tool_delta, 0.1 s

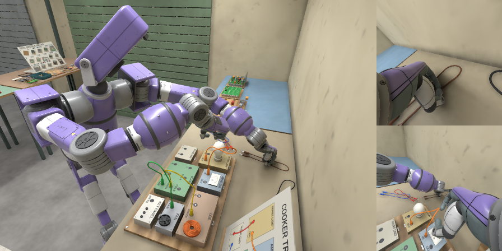R 93 443 672, -10 92 37, 96 -1 28, 14, tips 17 27 107, 17 67 108, 6 44 74, -10 40 66. L 411 710 823, 9 99 -11, -76 0 -65, 0, tips 18 -38 106, 19 -52 108, 6 -43 74, -10 -40 66. Base. Camera 694, 0 50 86, 100 -1 0

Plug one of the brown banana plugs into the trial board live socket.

R500500500t500499500i500500500m500500500r500500500 L500500501500500500500t500497500i500504499m500500500r500500500 B500500500
